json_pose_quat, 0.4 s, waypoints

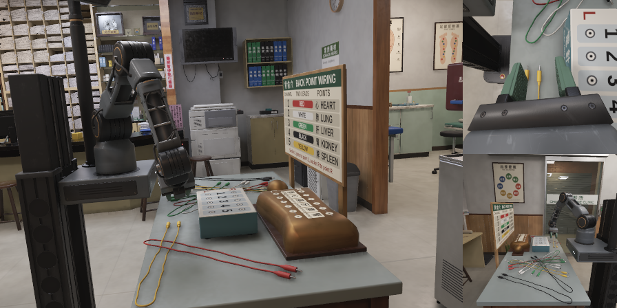R 276 -233 114, -3 79 -61, 98 13 12, 45. Base. Camera 323 -1284 390, 11 98 -16, 99 -12 -6
{"arm": {"position": [0.276, -0.233, 0.114], "rotation": [0.295, -0.570, -0.691, -0.331], "gripper": 0.045}, "base": [0.000, 0.000, 0.000]}

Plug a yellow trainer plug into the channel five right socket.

{"arm": {"position": [0.273, -0.229, 0.056], "rotation": [0.354, -0.614, -0.610, -0.354]}}
